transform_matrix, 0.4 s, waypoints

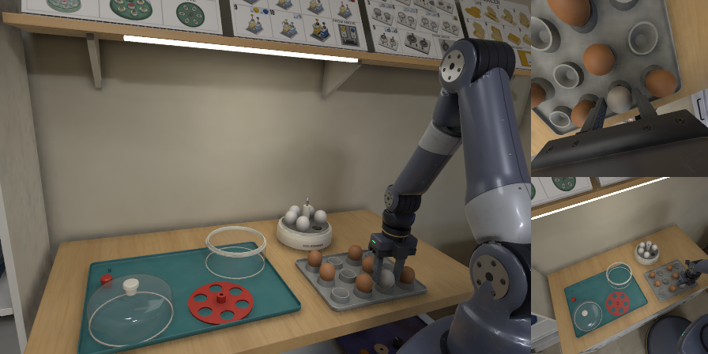R 359 -150 44, 1 0 -100, -41 -91 0, 50. Base. Camera -52 612 540, 75 -59 -29, -60 -79 7
matrix: 0.911 -0.412 0.007 0.359 -0.412 -0.911 -0.005 -0.150 0.009 0.001 -1.000 0.044; gripper: 0.050
base: 0.000 0.000 0.000

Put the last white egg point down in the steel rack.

matrix: 0.909 -0.416 0.006 0.360 -0.416 -0.910 -0.004 -0.150 0.007 0.002 -1.000 0.052; gripper: 0.036
